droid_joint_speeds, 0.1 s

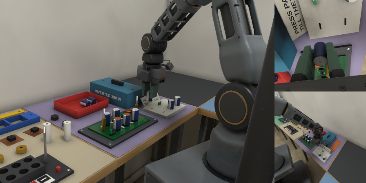R joints 6 18 115 -1 47 68, 463 -44 79, 1 -1 -100, -96 -29 0, 24. Torso joints 421. Base. Camera -208 537 378, 75 -58 -32, -59 -80 7

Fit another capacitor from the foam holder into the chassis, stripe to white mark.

[-0.47, -0.34, 0.00, 0.00, 0.34, 0.47, 1.00, 0.000, 0.000, 0.000, 0.00]
